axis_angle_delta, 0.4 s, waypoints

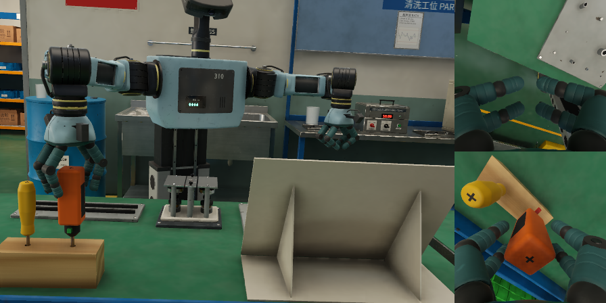R 560 -474 183, 0 0 -100, -36 93 0, 53, tips 18 -35 131, 19 35 131, -19 35 131, -19 -35 131. L 396 319 180, 0 0 -100, 0 -100 0, 13, tips 18 14 109, 19 -14 109, -19 -15 109, -19 14 109. Base. Camera 1372 -570 415, -87 45 -19, 45 89 5

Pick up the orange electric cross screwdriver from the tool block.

right position: 0.0 0.0 -3.8; rotation: 0.13 -0.97 -0.22 0.2; gripper: 5.4; thumb: 0.0 0.0 0.0; index: 0.0 0.0 0.0; middle: 0.0 0.0 0.0; ring: 0.0 0.1 0.0
left position: 0.0 0.0 0.0; gripper: 1.2; thumb: 0.0 0.0 0.0; index: 0.0 0.0 0.0; middle: 0.0 0.0 0.0; ring: 0.0 0.0 0.0
base: 0.0 0.0 0.0
